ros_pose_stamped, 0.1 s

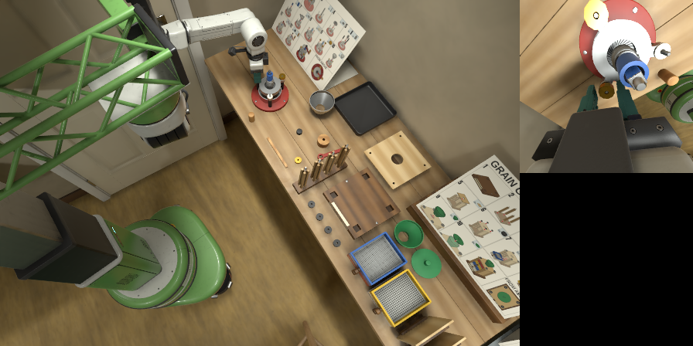R 763 227 102, 0 0 -100, -55 -84 0, 35. Base. Camera 295 -491 1203, 19 32 -93, 80 -60 -4
pose: {position: {x: 0.7627, y: 0.2275, z: 0.1020}, orientation: {x: -0.958, y: 0.286, z: 0.001, w: 0.001}}
gripper: {position: 0.0352}
base: {forward: 0.0000, left: 0.0000, turn_left: 0.000}

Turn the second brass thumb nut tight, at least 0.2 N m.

pose: {position: {x: 0.7629, y: 0.2273, z: 0.1015}, orientation: {x: -0.999, y: 0.046, z: 0.001, w: 0.001}}
base: {forward: 0.0001, left: -0.0003, turn_left: 0.000}
